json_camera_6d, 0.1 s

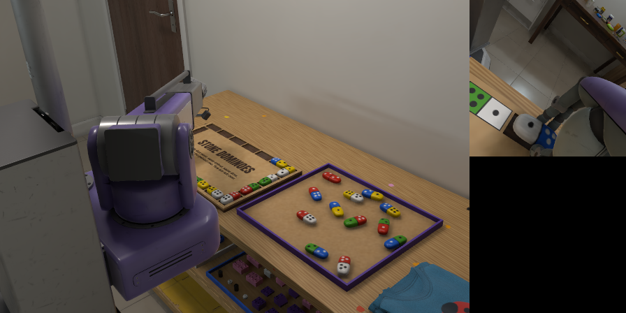R -197 7 1720, 6 87 49, -81 33 -48, 24, tips 15 26 122, 24 64 123, 6 66 122, -8 28 64, -17 31 56. Base. Camera 883, -6 -87 -49
{"arm": {"position": [-0.197, 0.007, 1.720], "rotation": [0.579, 0.369, -0.727, -0.813, 0.331, -0.479], "gripper": 0.024, "thumb": [0.015, 0.026, 0.122], "index": [0.024, 0.064, 0.123], "middle": [0.006, 0.066, 0.122], "ring": [-0.008, 0.028, 0.064], "little": [-0.017, 0.031, 0.056]}, "base": [0.000, 0.000, 0.000]}

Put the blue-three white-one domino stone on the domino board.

{"arm": {"position": [-0.197, 0.014, 1.724], "rotation": [0.572, 0.372, -0.731, -0.818, 0.326, -0.475], "gripper": 0.009, "thumb": [0.016, 0.039, 0.118], "index": [0.023, 0.056, 0.121], "middle": [0.006, 0.062, 0.121], "ring": [-0.008, 0.029, 0.063], "little": [-0.016, 0.031, 0.057]}, "base": [0.000, 0.000, 0.000]}
